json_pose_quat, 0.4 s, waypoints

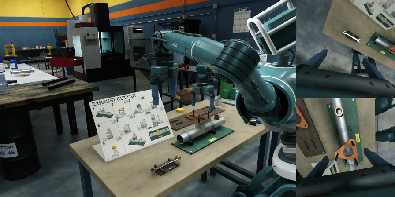R 381 -44 175, 0 1 -100, -97 25 1, 110. L 352 371 335, 0 0 -100, 0 -100 0, 110. Base. Camera -58 1002 554, 59 -76 -28, -80 -60 -4
{"right": {"position": [0.381, -0.044, 0.175], "rotation": [0.001, -0.611, 0.792, 0.005], "gripper": 0.110}, "left": {"position": [0.352, 0.371, 0.335], "rotation": [0.000, 1.000, 0.001, 0.000], "gripper": 0.110}, "base": [0.000, 0.000, 0.000]}

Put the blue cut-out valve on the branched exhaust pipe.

{"right": {"position": [0.305, -0.190, 0.174], "rotation": [0.000, -0.598, 0.802, 0.002]}, "left": {"position": [0.352, 0.370, 0.335]}}
